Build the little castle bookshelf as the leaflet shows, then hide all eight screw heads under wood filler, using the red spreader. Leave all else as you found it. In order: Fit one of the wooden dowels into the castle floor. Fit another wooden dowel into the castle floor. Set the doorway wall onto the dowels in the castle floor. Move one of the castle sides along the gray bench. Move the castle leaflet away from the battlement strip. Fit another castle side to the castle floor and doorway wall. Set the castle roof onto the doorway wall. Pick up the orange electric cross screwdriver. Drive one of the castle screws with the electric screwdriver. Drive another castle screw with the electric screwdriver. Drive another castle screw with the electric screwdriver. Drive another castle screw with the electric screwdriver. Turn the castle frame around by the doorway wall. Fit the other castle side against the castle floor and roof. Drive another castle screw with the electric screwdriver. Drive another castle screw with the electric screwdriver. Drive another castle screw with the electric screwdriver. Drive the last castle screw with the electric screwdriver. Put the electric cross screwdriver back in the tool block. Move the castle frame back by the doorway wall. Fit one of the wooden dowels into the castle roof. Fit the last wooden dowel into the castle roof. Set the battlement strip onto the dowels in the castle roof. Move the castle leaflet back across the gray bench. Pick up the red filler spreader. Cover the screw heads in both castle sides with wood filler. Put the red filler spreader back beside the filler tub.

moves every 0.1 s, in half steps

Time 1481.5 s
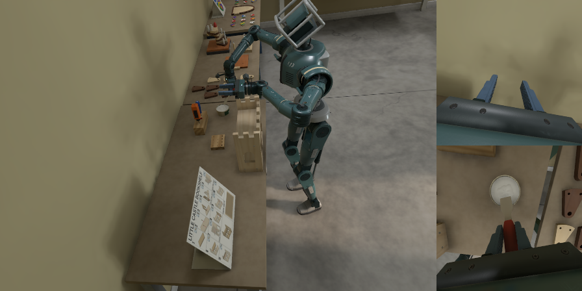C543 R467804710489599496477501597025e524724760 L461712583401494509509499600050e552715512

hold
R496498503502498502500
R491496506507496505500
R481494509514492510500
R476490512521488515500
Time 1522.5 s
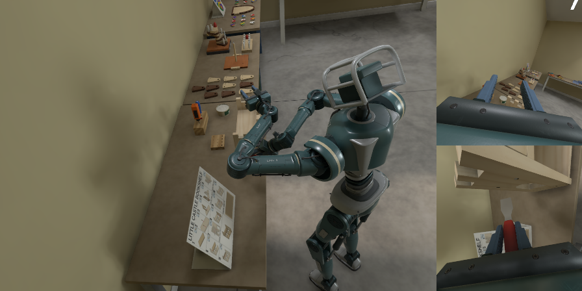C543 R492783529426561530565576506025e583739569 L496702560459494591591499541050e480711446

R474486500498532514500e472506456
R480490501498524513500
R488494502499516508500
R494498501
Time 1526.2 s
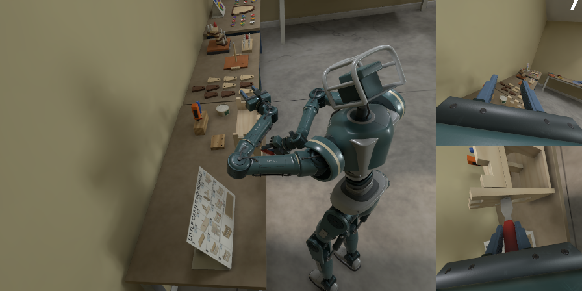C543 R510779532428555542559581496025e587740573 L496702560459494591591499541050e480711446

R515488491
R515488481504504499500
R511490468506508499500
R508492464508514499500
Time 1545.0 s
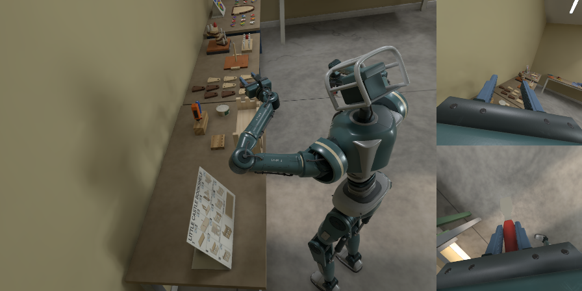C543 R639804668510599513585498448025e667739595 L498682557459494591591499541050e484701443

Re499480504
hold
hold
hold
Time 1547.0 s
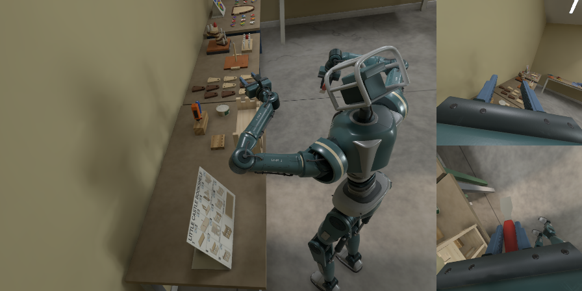C543 R607760619483597516593521470025e685724589 L498682557459494591591499541050e484701443

R434488420503472528500
R431490416503474528500
R431494414503478528500
R428496413503478528500
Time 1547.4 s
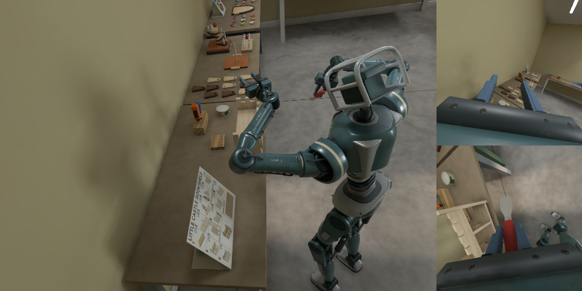C543 R592758602462591514591540488025e686725588 L498682557459494591591499541050e484701443

R426500413503480528500
R426504411502482526500e476504514
R426508411502486526500e466506516
R426510413504488526500e453512520
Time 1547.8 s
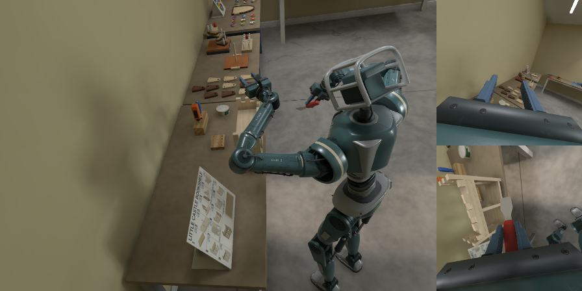C543 R576760583444582511582557500025e680726591 L498682557459494591591499541050e484701443

R427512415502488524500e445520524
R432512420502490522500e437522523
R457508450500494514500e458514513
R485502482501498506500
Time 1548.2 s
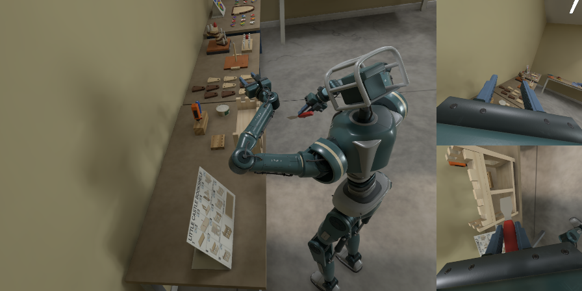C543 R564762570433574509574567505025e669730595 L497682557459494591591499541050e484702443

hold
hold
hold
hold
R500500502
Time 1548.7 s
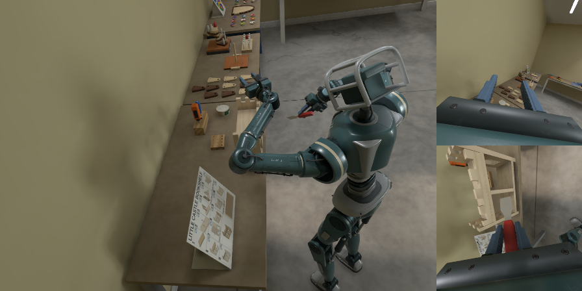C543 R564762570433574509574567506025e669730595 L497682557459494591591499541050e484702443

hold
R500502502
hold
R500500500
hold
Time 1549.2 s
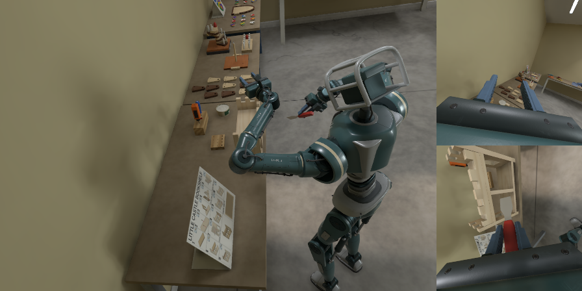C543 R564762570433574509574567506025e669730595 L498682557459494591591499541050e484702443

Re500490500
Re500474500
Re502462500 Le500500498
Re502456498
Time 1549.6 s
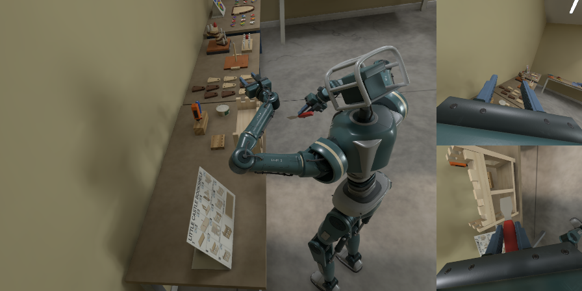C543 R564762570433574509574567506025e669726595 L498682557459494591591499541050e484701443

Re502460498
Re504460497
Re499460496
Re497456494
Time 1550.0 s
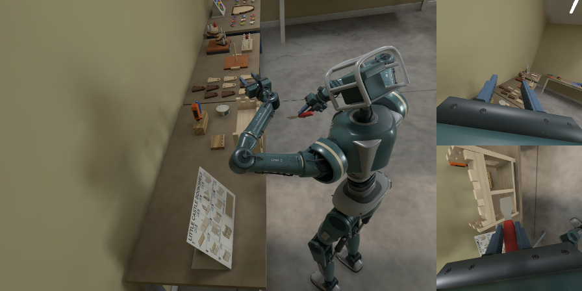C543 R564762570433573509574567505025e670717595 L498682557459494591591499541050e484701443

R500500500
Re502484498
R502502500500500498500
R500500500
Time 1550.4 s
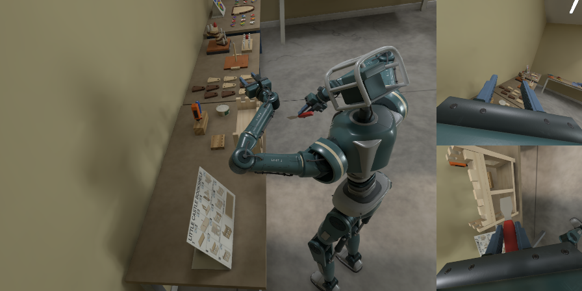C543 R564762570433574509574567505025e670712594 L498682557459494591591499541050e484701443

hold
hold
R499502494498496502500
R496506489494490503500
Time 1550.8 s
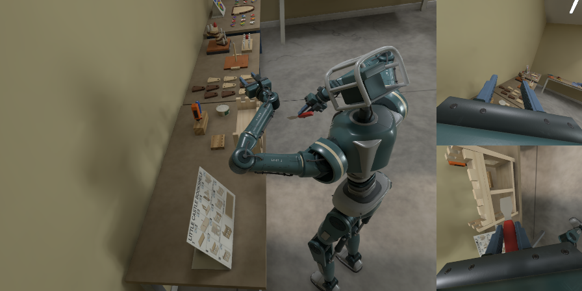C543 R564762570433574508574567506025e670713594 L498682557459494591591499541050e484701443

R494514479488480502500
R491518471482474503500
R486522466481472507500
R481526461479472510500
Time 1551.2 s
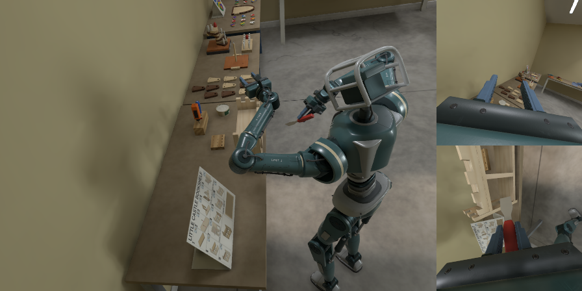C543 R562766564431571488571570511025e670716595 L498682557459494591591499541050e484701443

R476532455478472514500
R468538455478474516500
R457546452479478520500e456544514
R449552452480482524500e449556513
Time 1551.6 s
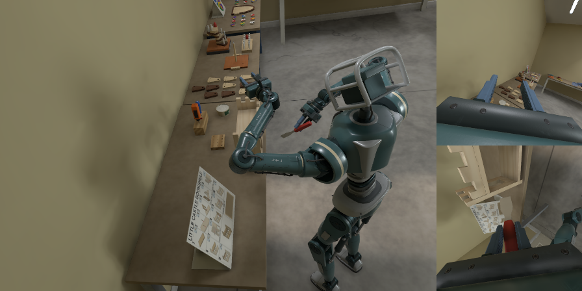C543 R555774554428559464560579511025e663724597 L498682557459494591591499541050e484701443

R443560451480490526500
R435566450480496528500
R431566453484500527500
R430566459488506526500
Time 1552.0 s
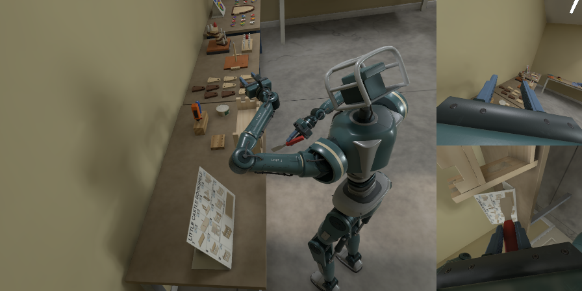C543 R541788544421539453543590502025e651744597 L498682557459494591591499541050e484701443

R429566463492512524500
R427568464493518521500e427578466
R423570466497524517500e413556464
R422572471500528512500e404544460
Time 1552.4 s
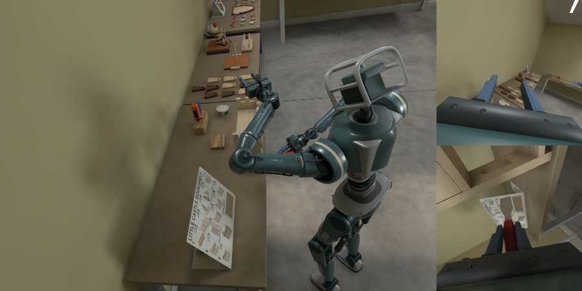C543 R526803536411523462528596493025e636762589 L498682557459494591591499541050e484701443

R420568473506530509500e403540452
R423564475507534503500e409542440
R425558478510536496500e414536434
R430554481511534492500e417528431
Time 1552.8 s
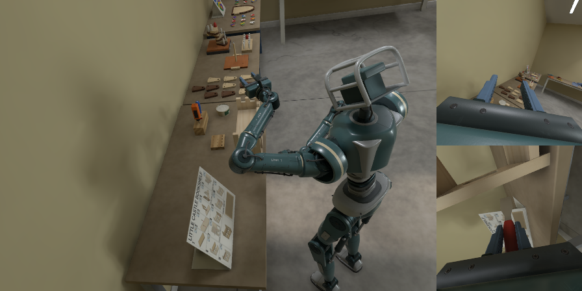C543 R509816531403521485523597492025e617771577 L498682557459494591591499541050e484701443

R438546484512532488500e424518434
R443536489513532484500e428508435
R450528492513530480500e433498438
R457522495512528478500
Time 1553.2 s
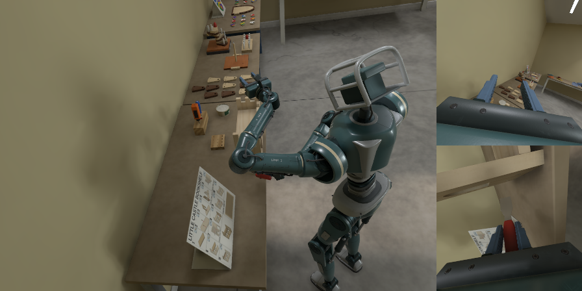C543 R497825528406532510532595494025e601773563 L497682557459494591591499541050e484701443

R465516498512524474500
R471512499511522472500
R474508502511520470500
R478506502509518472500
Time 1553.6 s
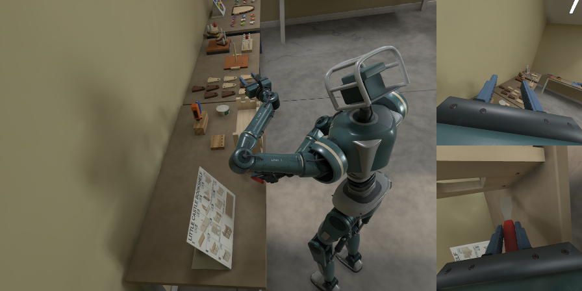C543 R490828528417548529549587496025e591770552 L498682557459494591591499541050e484701443

R486504500507512479500
R494502499504506487500
hold
R498500500
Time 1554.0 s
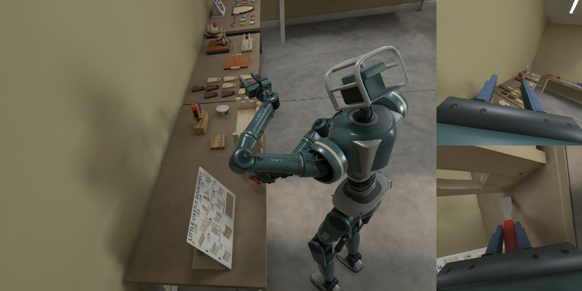C543 R488828528425555535558581496025e587768546 L498682557459494591591499541050e484701443

R498500500500500500500
R500500498
R500500500
R500502512
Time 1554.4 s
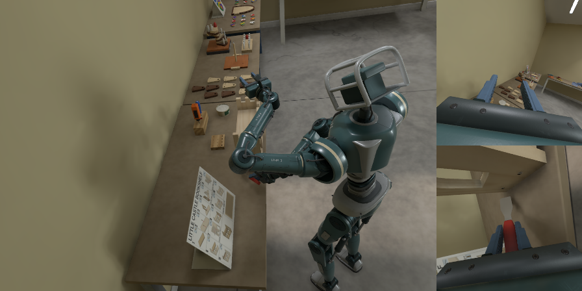C543 R488828528425556535558581496025e587768546 L498682557459494591591499541050e484701443

R500502524
R503500528
R506496521
R510492512
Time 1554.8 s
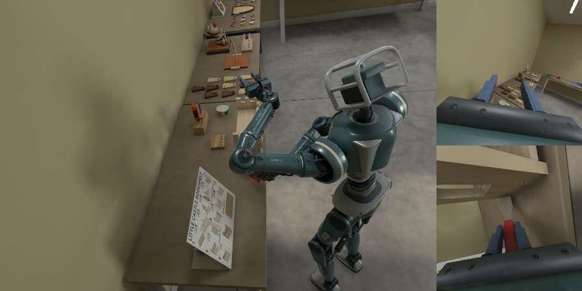C543 R488829533425556535558581496025e588768549 L497682557459494591591499541050e484701443

R513490504500502500500
R514490502
R515490504e503492518
R515490504
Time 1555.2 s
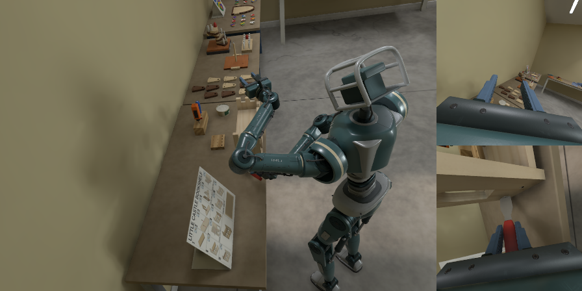C543 R491826533425556535558581495025e589767553 L497682556459494591591499541050e484701443

R517490503
R517490493504502499500
R515488481504504499500
R511490468506510499500
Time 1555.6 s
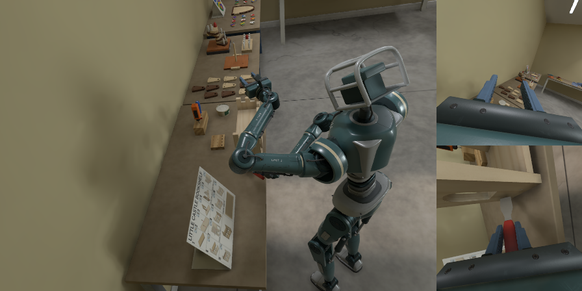C543 R495824532425555537558581496025e590766555 L498682557459494591591499541050e484701443

R508492464508514501500
R504494473
R500496490504504499500
R500500500
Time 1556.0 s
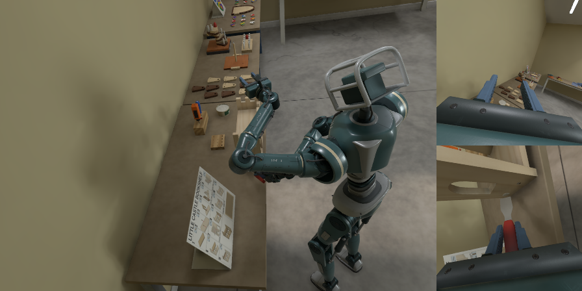C543 R495823527428554544558581496025e587768549 L498682557459494591591499541050e484701443

hold
hold
hold
R514508500498496500500
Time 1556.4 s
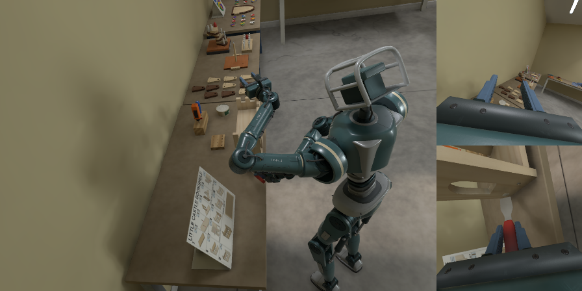C543 R496823527428554544558581496025e587768549 L498682557459494591591499541050e484701443

R529518501496494501500
R544528509494490501500
R549530514492490501500
R538520522e529500542
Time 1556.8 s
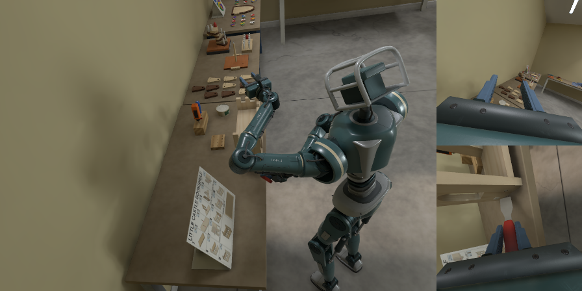C543 R505829529425555537558581496025e594770557 L498682557459494591591499541050e484701443

R518504523498498500500
R509494519
R514492508
R515488504
